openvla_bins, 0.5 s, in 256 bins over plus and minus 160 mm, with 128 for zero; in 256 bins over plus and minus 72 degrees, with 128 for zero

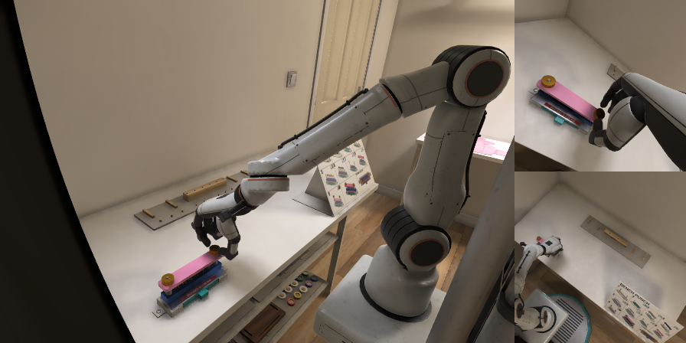R -111 209 802, -7 91 41, -77 -31 55, 18, tips 24 39 154, 24 94 156, 9 62 105, -14 58 94, -31 56 85. Base. Camera 1406, 7 -91 -41

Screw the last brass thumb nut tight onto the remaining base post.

128 128 128 128 128 128 19 128 132 128 129 122 128 128 128 128 128 128 128 128 128 128 128 128 128
